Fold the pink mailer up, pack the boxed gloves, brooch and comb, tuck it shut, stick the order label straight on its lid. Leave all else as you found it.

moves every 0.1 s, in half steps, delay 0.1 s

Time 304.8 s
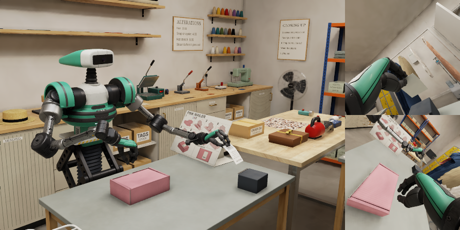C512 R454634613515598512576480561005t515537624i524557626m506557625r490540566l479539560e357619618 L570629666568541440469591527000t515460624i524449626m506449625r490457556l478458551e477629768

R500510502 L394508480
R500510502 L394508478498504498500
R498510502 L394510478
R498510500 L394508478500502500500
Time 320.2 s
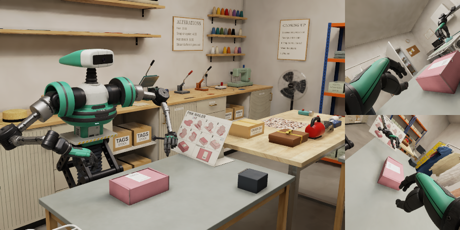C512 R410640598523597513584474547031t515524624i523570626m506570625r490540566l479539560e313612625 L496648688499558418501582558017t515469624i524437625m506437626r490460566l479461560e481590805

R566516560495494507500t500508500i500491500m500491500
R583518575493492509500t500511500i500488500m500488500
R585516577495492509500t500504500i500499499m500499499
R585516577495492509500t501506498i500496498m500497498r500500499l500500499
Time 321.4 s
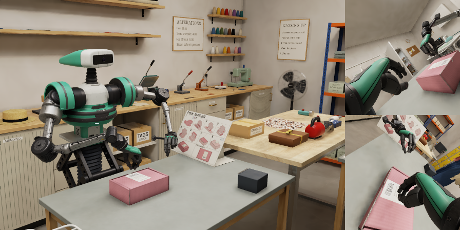C512 R455652639504600504578494562001t515539623i523555625m506555624r490540566l479539559e354626623 L496648688500558418501582558017t515469624i524437625m506437626r490460566l479461560e481590805

R515552515
R502538504
hold
hold
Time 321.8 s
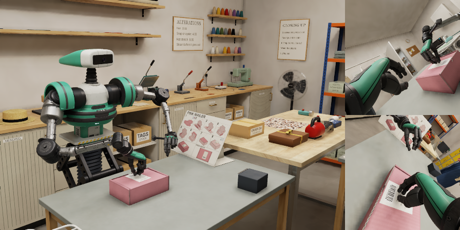C512 R459660642504600503577495563005t515537624i524556625m506557625r490540566l479539560e359628626 L496648688500558418501582558017t515469624i524437625m506437626r490460566l479461560e481590805

R500500500
hold
R500506500
R498510500
R498510500
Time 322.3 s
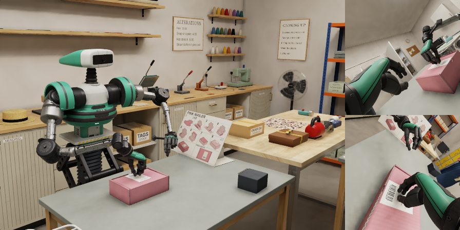C512 R459661642504600503577495563005t515537624i524556625m506557625r490540566l479539560e358628626 L496648688499558418501582558017t515469624i524437625m506437626r490460566l479461560e481590805

R500506500
hold
hold
hold
R504504498
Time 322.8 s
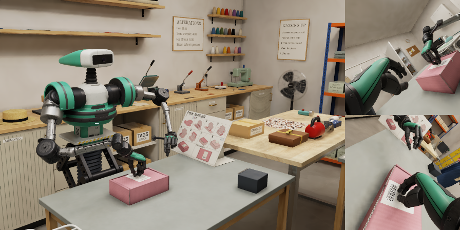C512 R459661642504600503577495563005t515537624i524556625m506557625r490540566l479539560e358629626 L496648688500558418501582558017t515469624i524437625m506437626r490460566l479461560e481590805

R505504493
R507504493
R507502491
R507502491
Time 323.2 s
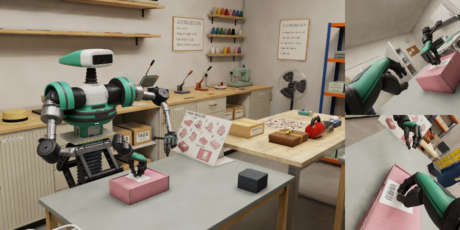C512 R460661642504600503577495563005t517537624i524556625m506557625r490540566l479539560e359629626 L496647688500558418501582558017t515469624i524437625m506437626r490460566l479461560e481591805

R507502491t497499500
R507504491
R507502493
R505502493t496498500
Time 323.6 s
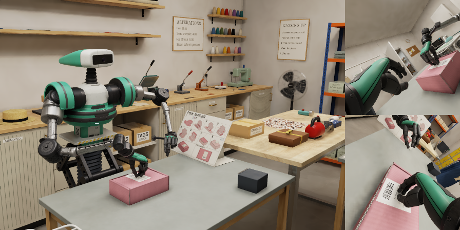C512 R461661640504600504577495563004t517538624i524556625m506557625r490540566l479539560e360628626 L496647688500558418501582558017t515469624i524437625m506437626r490460566l479461560e481590805

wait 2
Rt497497501
hold
R506506495
R509510489
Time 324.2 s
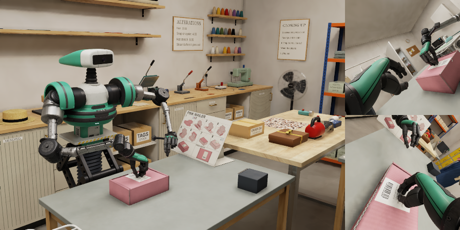C512 R462661640504600503577495563004t514538624i524556625m506557625r490540566l479539560e361628626 L496647688500558418501582558017t515469624i524437625m506437626r490460566l479461560e481590805

R513512485t497497501
R513512485
R515512485t494496501
R514514483
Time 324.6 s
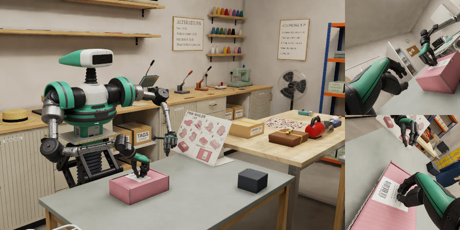C512 R463661638504600504577495563004t518538624i524556625m506557625r490540566l479539560e363627626 L496647688500558418501582558017t515469624i524437625m506437626r490460566l479461560e481590805

R514514483t493495500
R512514483t492495500
R509512487t491494501
Rt490494501
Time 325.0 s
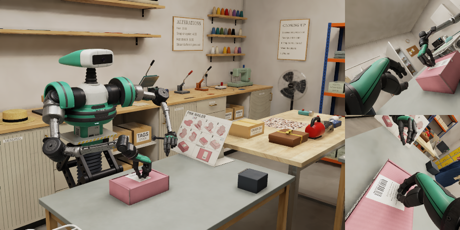C512 R466661636504600504577495563003t518539623i524556625m506557625r490540566l479539560e366627626 L496647688500558418501582558017t515469624i524437625m506437626r490460566l479461560e481591805

Rt496498501i500499500m500499500
Rt498504499i499497499m500497499r500500498l500500498
Rt499505498 L506498499t500503500i500497500m500497500
R502500498t498497500i500504500m500504500 L531486509t500509500i500492500m500491500
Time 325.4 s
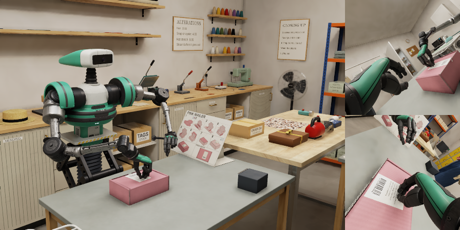C512 R466661635504600504577495563001t517540623i523555625m506556625r490540566l479539559e366626626 L496647688500558418501582558017t515469624i524437625m506437626r490460566l479461560e481591805

R504486504498498502500t497483502i501513501m500514501r500500501l500500501 L556472521t500514500i500487500m500487500
R508468519493494509500t498473502i501523501m500519501 L569464528t500512500i500489500m500489500
R512456539485488513500t499478501i500519501m500520501 L569464530
R518460549480488518500t500487500i500513500r500500501 L569466530
